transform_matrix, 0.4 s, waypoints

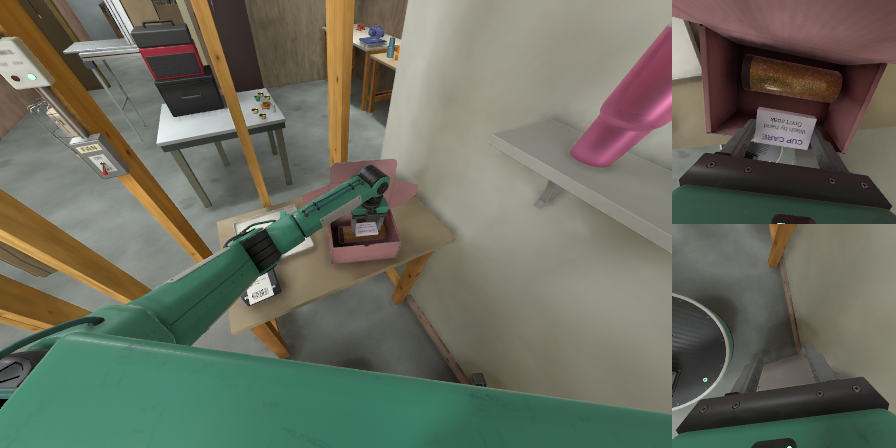R 202 -382 793, 37 -19 -91, 45 -82 36, 62. L 646 -39 972, -1 0 -100, 23 -97 0, 80. Base. Head 7 50. Camera 130 8 1590, 64 8 -76, 12 -99 0
right matrix: 0.813 0.450 0.370 0.202 0.541 -0.818 -0.195 -0.382 0.215 0.358 -0.908 0.793; gripper: 0.062
left matrix: 0.973 0.231 -0.007 0.646 0.231 -0.973 -0.001 -0.039 -0.007 -0.001 -1.000 0.972; gripper: 0.080
base: 0.000 0.000 0.000
head: 0.118 0.868

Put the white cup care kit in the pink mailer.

right matrix: 0.813 0.450 0.370 0.202 0.542 -0.817 -0.196 -0.382 0.215 0.360 -0.908 0.794
left matrix: 0.973 0.231 -0.007 0.641 0.231 -0.973 0.000 -0.040 -0.007 -0.002 -1.000 0.908; gripper: 0.078
